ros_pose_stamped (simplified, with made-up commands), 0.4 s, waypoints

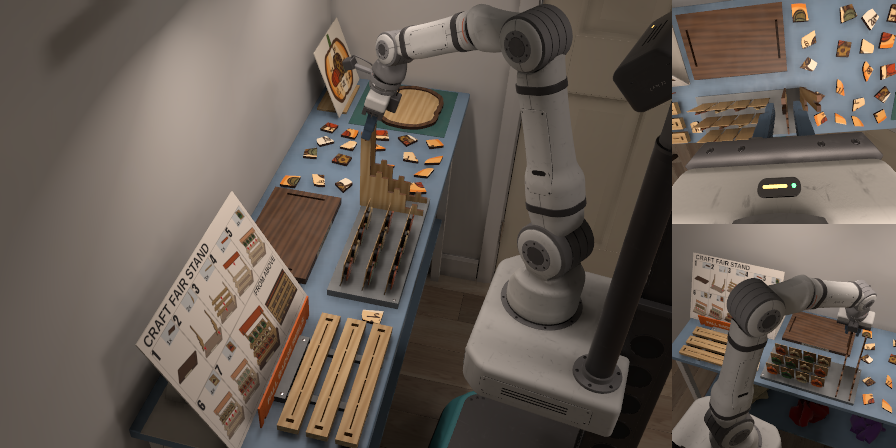R 528 -205 1022, 24 3 -97, 13 -99 0, 26. Camera 1 1181 2010, 31 -69 -65, -92 -40 -1
pose: {position: {x: 0.5285, y: -0.2052, z: 1.0219}, orientation: {x: -0.990, y: -0.063, z: -0.124, w: 0.007}}
gripper: {position: 0.0261}

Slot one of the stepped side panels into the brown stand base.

pose: {position: {x: 0.5381, y: -0.2036, z: 0.9885}, orientation: {x: -0.990, y: -0.063, z: -0.124, w: 0.007}}
